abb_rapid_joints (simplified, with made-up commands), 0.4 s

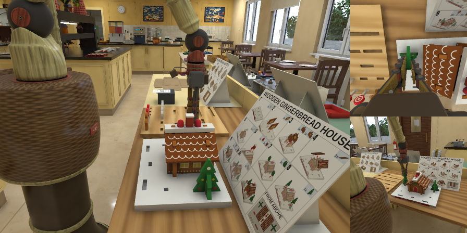R joints -11 23 38 91 1 29 -1, 563 105 139, 0 1 -100, 20 -98 -1, 11. Torso joints 350. Base. Camera 594 -718 445, -12 93 -35, 99 13 1
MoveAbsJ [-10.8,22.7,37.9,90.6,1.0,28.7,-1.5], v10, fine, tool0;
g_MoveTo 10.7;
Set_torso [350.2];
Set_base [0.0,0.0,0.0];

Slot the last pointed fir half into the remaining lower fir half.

MoveAbsJ [-10.8,25.5,39.1,89.2,1.1,25.7,-1.6], v80, fine, tool0;
g_MoveTo 0.0;
Set_base [0.0,0.1,0.0];
